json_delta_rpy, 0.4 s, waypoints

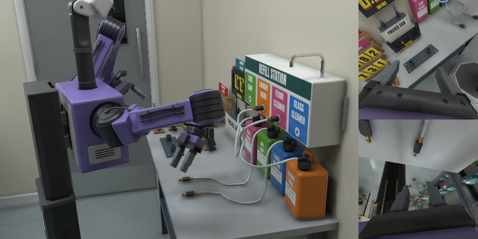R 302 -184 130, -60 -14 -79, 22 -97 0, 46. L 355 378 229, 59 -46 -66, -79 -49 -36, 94. Base. Camera -218 -1312 716, 40 86 -31, 90 -44 -5

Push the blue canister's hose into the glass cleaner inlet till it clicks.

{"right": {"position": {"x": 41.0, "y": -11.2, "z": -72.9}, "rotation": {"roll": -0.2, "pitch": 0.6, "yaw": -28.6}}, "left": {"position": {"x": -0.3, "y": 0.0, "z": -0.1}}}
